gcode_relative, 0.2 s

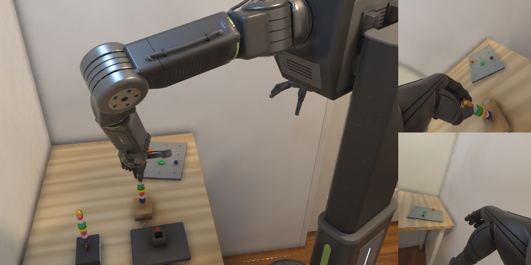R 280 -142 206, 19 47 -86, 91 25 34, 81, tips 13 -10 103, 18 89 104, 3 90 105, -11 90 102, -24 88 86. L 337 379 140, 0 0 -100, -93 37 0, 6, tips 13 -30 104, 20 -50 105, 4 -48 105, -8 -34 50, -18 -33 45. Base. Camera -451 785 882, 65 -51 -57, -62 -78 -1

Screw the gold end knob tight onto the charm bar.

T2 G91 G1 X0.0 Y0.0 Z0.0 A-0.1 B0.0 C-4.0 S0.0
T2 M100 (thumb) -0.3 1.8 1.6
T2 M100 (middle) 0.3 -1.4 0.5
T2 M100 (ring) 0.1 0.1 -1.1
T2 M100 (little) -0.2 -1.0 -1.2
